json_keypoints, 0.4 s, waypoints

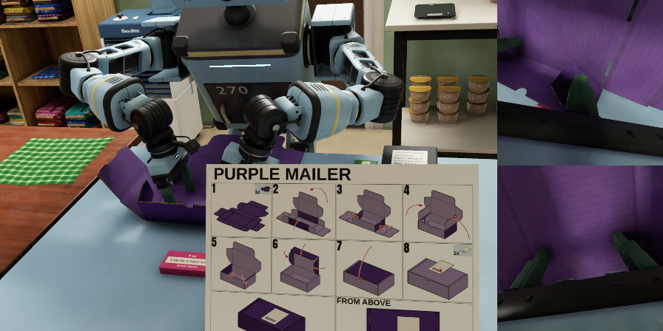R 570 -65 16, 1 18 -98, 100 -3 0, 95. L 633 88 50, 9 -37 -92, 5 93 -37, 0. Base. Camera 1637 421 695, -85 -25 -47, -23 97 -10
{"right": {"points": [569.3, -86.8, 134.2, 512.7, -63.1, 16.2, 627.3, -66.2, 16.3]}, "left": {"points": [622.1, 132.5, 161.3, 633.2, 97.5, 46.6, 632.2, 78.9, 53.9]}, "base": [0.0, 0.0, 0.000]}

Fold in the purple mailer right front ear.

{"right": {"points": [569.2, -86.6, 119.2, 511.3, -63.2, 1.6, 626.9, -66.0, 1.0]}, "left": {"points": [634.2, 117.3, 147.4, 648.4, 81.3, 33.3, 647.0, 62.8, 40.8]}}
